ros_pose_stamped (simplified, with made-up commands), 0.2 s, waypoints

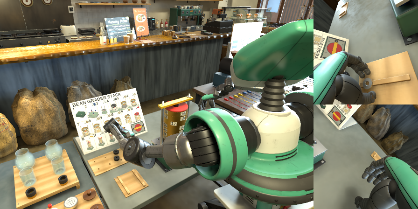R 549 -163 202, -1 -1 -100, 91 43 -1, 40, tips 15 19 125, 21 74 125, 4 74 125, -13 75 122, -27 77 109. L 626 293 21, 0 1 -100, -51 86 1, 36, tips 15 -21 125, 23 -72 125, 6 -72 125, -10 -40 66, -21 -39 60. Base. Camera -316 529 790, 82 -35 -45, -39 -92 1
right_pose: {position: {x: 0.5487, y: -0.1626, z: 0.2015}, orientation: {x: -0.536, y: -0.844, z: 0.004, w: 0.000}}
right_gripper: {position: 0.0399}
right_thumb: {thumb_x: 0.0153, thumb_y: 0.0192, thumb_z: 0.1245}
right_index: {index_x: 0.0212, index_y: 0.0741, index_z: 0.1252}
right_middle: {middle_x: 0.0042, middle_y: 0.0740, middle_z: 0.1254}
right_ring: {ring_x: -0.0127, ring_y: 0.0748, ring_z: 0.1219}
right_little: {little_x: -0.0272, little_y: 0.0767, little_z: 0.1090}
left_pose: {position: {x: 0.6263, y: 0.2931, z: 0.0208}, orientation: {x: -0.267, y: 0.964, z: 0.003, w: 0.000}}
left_gripper: {position: 0.0360}
left_thumb: {thumb_x: 0.0147, thumb_y: -0.0212, thumb_z: 0.1247}
left_index: {index_x: 0.0233, index_y: -0.0720, index_z: 0.1251}
left_middle: {middle_x: 0.0058, middle_y: -0.0724, middle_z: 0.1252}
left_ring: {ring_x: -0.0099, ring_y: -0.0400, ring_z: 0.0657}
left_little: {little_x: -0.0214, little_y: -0.0388, little_z: 0.0596}
base: {forward: 0.0000, left: 0.0000, turn_left: 0.000}

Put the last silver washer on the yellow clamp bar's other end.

right_pose: {position: {x: 0.5490, y: -0.1622, z: 0.2016}, orientation: {x: -0.538, y: -0.843, z: 0.004, w: 0.001}}
right_gripper: {position: 0.0398}
right_index: {index_x: 0.0212, index_y: 0.0744, index_z: 0.1254}
right_middle: {middle_x: 0.0042, middle_y: 0.0744, middle_z: 0.1255}
right_little: {little_x: -0.0272, little_y: 0.0764, little_z: 0.1089}
left_pose: {position: {x: 0.6260, y: 0.2932, z: 0.0206}, orientation: {x: -0.267, y: 0.964, z: 0.003, w: 0.000}}
left_gripper: {position: 0.0150}
left_thumb: {thumb_x: 0.0156, thumb_y: -0.0307, thumb_z: 0.1239}
left_index: {index_x: 0.0234, index_y: -0.0650, index_z: 0.1252}
left_middle: {middle_x: 0.0058, middle_y: -0.0646, middle_z: 0.1254}
left_ring: {ring_x: -0.0100, ring_y: -0.0400, ring_z: 0.0658}
left_little: {little_x: -0.0209, little_y: -0.0390, little_z: 0.0581}
base: {forward: 0.0000, left: 0.0001, turn_left: 0.000}
